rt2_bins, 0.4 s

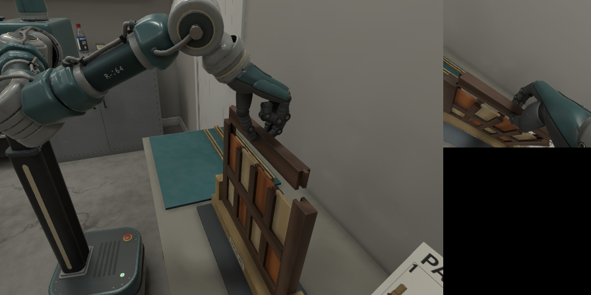R 579 -538 352, 7 -1 -100, 99 14 7, 15, tips 15 33 124, 24 63 125, 7 63 125, -10 42 56, -22 42 51. Base. Camera 425 -944 571, 17 85 -51, 98 -19 1

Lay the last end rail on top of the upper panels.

0 127 128 117 127 127 126 255 128 128 128 128 128 128 128 128 128 128 128 128 128 128 128 128 128 128
